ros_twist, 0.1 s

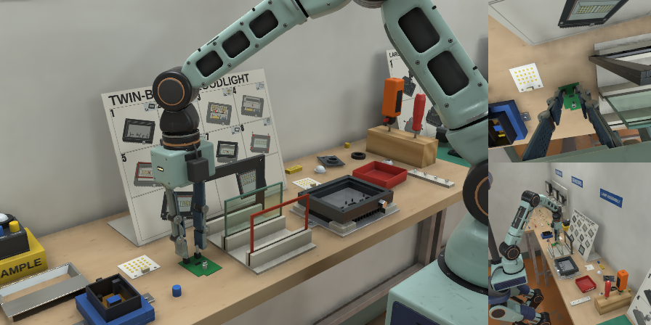R 432 292 42, -6 0 -100, 7 -100 0, 30. Base. Camera -226 703 483, 73 -59 -35, -63 -77 0

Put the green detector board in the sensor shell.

twist: {linear: {x: 0.000, y: 0.000, z: 0.050}, angular: {x: 0.00, y: 0.00, z: 0.00}}
gripper: {position: 0.000}
cmd_vel: {linear: {x: 0.000, y: 0.000}, angular: {z: 0.00}}
